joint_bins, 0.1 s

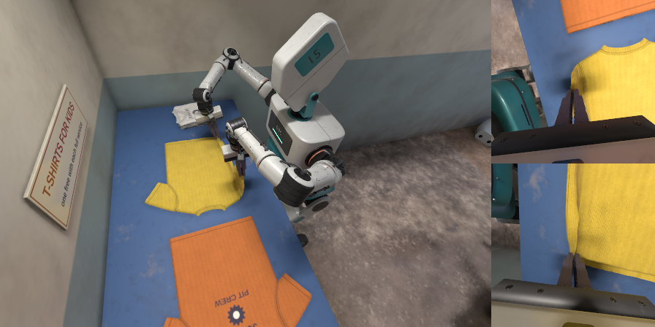R joints 124 54 -121 113 -62 89 -35, 353 -257 34, -25 1 -97, 97 -7 -25, 5. L joints 122 25 -101 111 125 -85 -13, 325 63 96, -13 1 -99, 99 -6 -13, 5. Torso joints 206. Base. Camera 564 619 858, -27 -60 -76, -94 33 8

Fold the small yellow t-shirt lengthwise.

126 125 129 121 131 131 124 14 126 126 129 118 129 123 121 13 128 128 128 128
